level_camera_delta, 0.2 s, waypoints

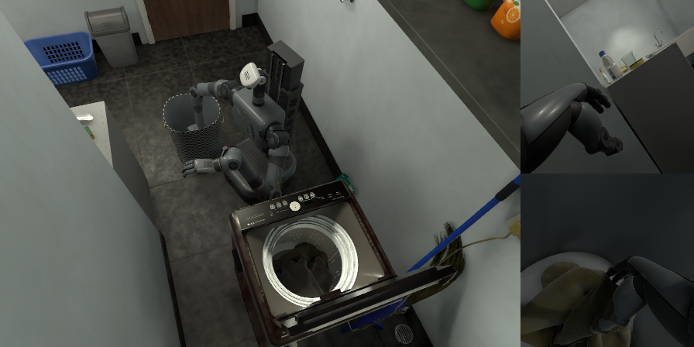R -438 2051 1406, 30 95 1, -88 28 37, 87, tips 16 -5 123, 28 98 125, 6 99 125, -17 98 122. L -268 1332 757, -61 79 -3, 78 61 18, 63, tips 17 -7 124, 27 -86 124, 6 -86 125, -16 -87 121. Base. Camera 2153, 4 87 49, 100 -5 0

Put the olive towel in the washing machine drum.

R516538496510503510502t500499500i500501500m500501500r500500500 L500500500500500500499t500500500i500500500m500500500r500500500 B500500500
